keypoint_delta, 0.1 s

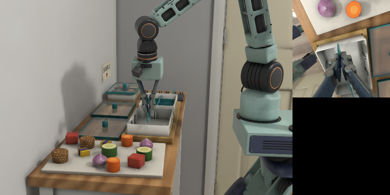R 13 354 1253, 4 98 17, -99 2 14, 3. Base. Camera 459, 0 24 97, 100 -1 0

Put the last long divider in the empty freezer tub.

R499503492497497514506497513
